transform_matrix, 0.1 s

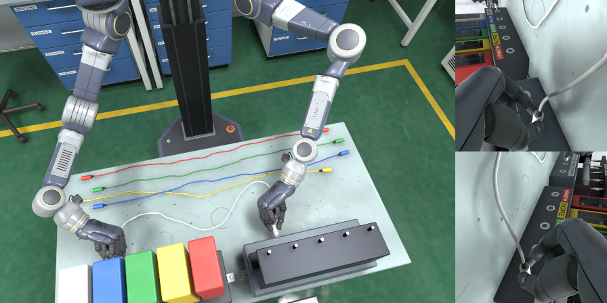R 671 -320 47, 77 0 -64, 0 100 0, 1, tips 16 35 124, 16 58 125, 6 45 63, -10 43 56, -22 41 51. L 676 131 48, 77 -1 -64, 1 100 0, 2, tips 15 -35 124, 16 -58 125, 7 -45 64, -10 -43 57, -22 -42 52. Base. Camera 878 -53 943, -46 11 -88, 22 97 0
right matrix: -0.641 0.002 0.767 0.671 0.001 1.000 -0.002 -0.320 -0.767 -0.001 -0.641 0.047; gripper: 0.001; thumb: 0.016 0.035 0.124; index: 0.016 0.058 0.125; middle: 0.006 0.045 0.063; ring: -0.010 0.043 0.056; little: -0.022 0.041 0.051
left matrix: -0.641 0.006 0.767 0.676 0.001 1.000 -0.007 0.131 -0.768 -0.004 -0.641 0.048; gripper: 0.002; thumb: 0.015 -0.035 0.124; index: 0.016 -0.058 0.125; middle: 0.007 -0.045 0.064; ring: -0.010 -0.043 0.057; little: -0.022 -0.042 0.052
base: 0.000 0.000 0.000

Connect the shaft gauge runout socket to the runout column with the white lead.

right matrix: -0.641 0.003 0.767 0.675 0.001 1.000 -0.003 -0.319 -0.767 -0.001 -0.641 0.046; gripper: 0.000; thumb: 0.017 0.052 0.118; index: 0.019 0.040 0.118; middle: 0.006 0.045 0.062; ring: -0.010 0.042 0.056; little: -0.021 0.041 0.051
left matrix: -0.640 0.006 0.768 0.679 0.001 1.000 -0.007 0.131 -0.768 -0.004 -0.640 0.047; gripper: 0.000; thumb: 0.016 -0.043 0.121; index: 0.017 -0.050 0.123; ring: -0.010 -0.042 0.057; little: -0.021 -0.041 0.052
